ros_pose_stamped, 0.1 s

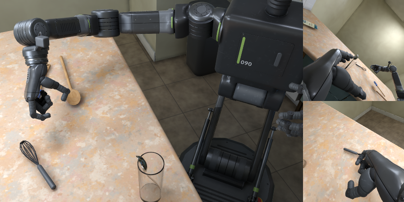R 511 -486 134, -8 62 -78, 91 -27 -30, 30, tips 16 15 107, 16 78 107, 6 43 74, -10 40 66, -22 39 60. L 378 82 274, -9 -99 -14, -100 9 -2, 96, tips 15 12 123, 21 -106 124, 4 -106 125, -13 -107 122, -28 -104 102. Camera 958 -12 773, -65 -28 -71, -40 92 1
right_pose: {position: {x: 0.5106, y: -0.4856, z: 0.1343}, orientation: {x: -0.782, y: -0.528, z: -0.151, w: 0.296}}
right_gripper: {position: 0.0303}
right_thumb: {thumb_x: 0.0156, thumb_y: 0.0155, thumb_z: 0.1070}
right_index: {index_x: 0.0161, index_y: 0.0782, index_z: 0.1072}
right_middle: {middle_x: 0.0061, middle_y: 0.0433, middle_z: 0.0744}
right_ring: {ring_x: -0.0102, ring_y: 0.0400, ring_z: 0.0659}
right_little: {little_x: -0.0216, little_y: 0.0387, little_z: 0.0595}
left_pose: {position: {x: 0.3781, y: 0.0821, z: 0.2742}, orientation: {x: 0.506, y: -0.562, z: 0.446, w: 0.479}}
left_gripper: {position: 0.0960}
left_thumb: {thumb_x: 0.0150, thumb_y: 0.0119, thumb_z: 0.1231}
left_index: {index_x: 0.0211, index_y: -0.1056, index_z: 0.1242}
left_middle: {middle_x: 0.0040, middle_y: -0.1062, middle_z: 0.1253}
left_ring: {ring_x: -0.0126, ring_y: -0.1069, ring_z: 0.1215}
left_little: {little_x: -0.0282, little_y: -0.1044, little_z: 0.1022}

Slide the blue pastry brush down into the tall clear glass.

right_pose: {position: {x: 0.4903, y: -0.5276, z: 0.1199}, orientation: {x: -0.829, y: -0.490, z: -0.102, w: 0.249}}
right_thumb: {thumb_x: 0.0157, thumb_y: 0.0150, thumb_z: 0.1067}
right_index: {index_x: 0.0161, index_y: 0.0783, index_z: 0.1072}
right_middle: {middle_x: 0.0061, middle_y: 0.0435, middle_z: 0.0736}
right_ring: {ring_x: -0.0103, ring_y: 0.0399, ring_z: 0.0658}
right_little: {little_x: -0.0211, little_y: 0.0392, little_z: 0.0592}
left_pose: {position: {x: 0.3781, y: 0.0822, z: 0.2740}, orientation: {x: 0.506, y: -0.562, z: 0.446, w: 0.478}}
